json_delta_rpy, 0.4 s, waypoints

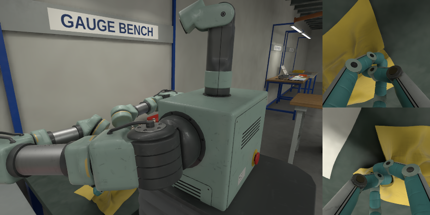R 420 -23 901, 0 -7 -100, 3 100 -7, 8, tips 0 20 133, 7 -1 137, -9 2 139. L 382 144 901, -1 6 -100, -11 99 7, 10, tips 0 -19 133, 5 9 144, -5 9 144. Base. Camera -167 452 1372, 62 -74 -26, -77 -64 0

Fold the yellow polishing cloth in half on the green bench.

{"right": {"position": {"x": 0.0, "y": 0.7, "z": 3.2}, "grip": 0.00, "thumb": {"thumb_x": 0.0, "thumb_y": -0.9, "thumb_z": 1.3}, "index": {"index_x": -9.4, "index_y": -0.8, "index_z": -4.5}, "middle": {"middle_x": 13.9, "middle_y": -4.4, "middle_z": -7.7}}, "left": {"position": {"x": 0.1, "y": 0.0, "z": 3.4}, "grip": 0.00, "thumb": {"thumb_x": 0.0, "thumb_y": 22.8, "thumb_z": 12.8}, "index": {"index_x": -0.8, "index_y": -11.1, "index_z": 2.1}, "middle": {"middle_x": 1.8, "middle_y": -10.8, "middle_z": 3.0}}, "base": {"forward": 0.0, "left": -0.1, "turn_left": 0.0}}
